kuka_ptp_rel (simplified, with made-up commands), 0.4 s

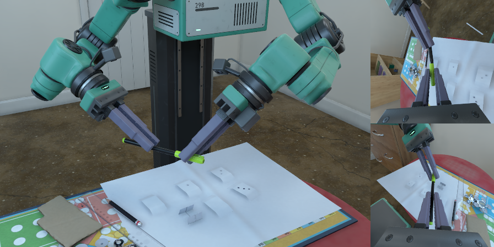R joints -48 10 50 125 -89 71 -74, 312 -293 100, 69 44 -57, 56 -83 3, 8. L joints 50 -4 -60 63 -103 66 -112, 380 -248 94, -16 -70 -70, -41 69 -60, 11. Torso joints 566. Camera 875 -525 430, -79 43 -43, 48 88 0

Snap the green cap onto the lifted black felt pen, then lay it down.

R: PTP_REL {A1 -0.08, A2 -0.07, A3 0.09, A4 0.08, A5 0.06, A6 0.04, A7 -0.03}
R: GRIP(4.0)
L: PTP_REL {A1 -0.23, A2 -0.19, A3 -0.64, A4 0.58, A5 -0.30, A6 -0.08, A7 0.12}
L: GRIP(0.0)
